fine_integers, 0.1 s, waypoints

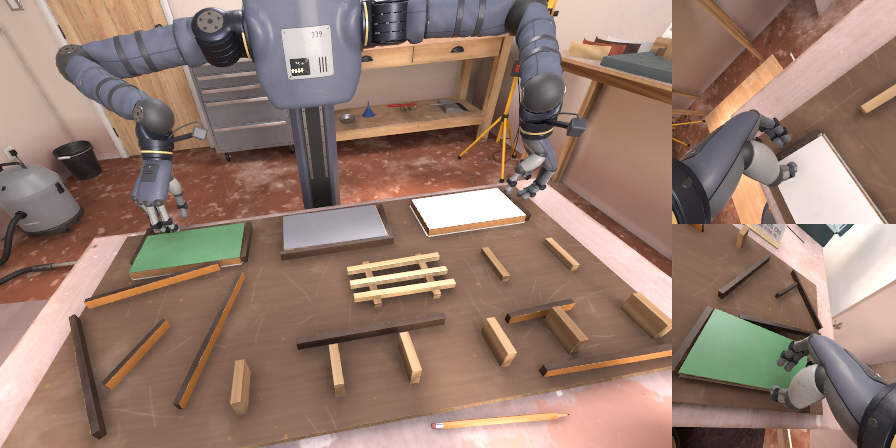R 415 -351 78, -10 3 -99, 95 -28 -10, 31, tips 16 24 124, 24 70 125, 6 69 125, -10 40 66, -21 39 59. L 455 445 59, 0 -43 -90, 1 -90 43, 31, tips 15 -24 124, 23 -70 126, 6 -69 125, -10 -40 66, -21 -39 60. Base. Camera 1009 -45 482, -78 7 -63, 14 99 -6
41537,-35077,7751,-24490,-18276,896,3097,1561,2362,12435,2372,6980,12507,578,6938,12506,-1015,3998,6573,-2138,3869,5944,45525,44498,5860,27006,63,-43,3070,1461,-2382,12430,2339,-6956,12551,600,-6947,12541,-989,-4012,6606,-2132,-3923,5953,0,0,0

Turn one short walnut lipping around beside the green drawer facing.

40467,-38462,7885,-28395,-12802,212,3094,1547,2374,12434,2373,6893,12505,555,6947,12498,-1020,3988,6570,-2110,3874,5952,45542,44497,5764,26959,35,55,3045,1499,-2378,12493,2326,-6947,12555,598,-6960,12545,-993,-4010,6610,-2104,-3927,5963,-1,-3,-1
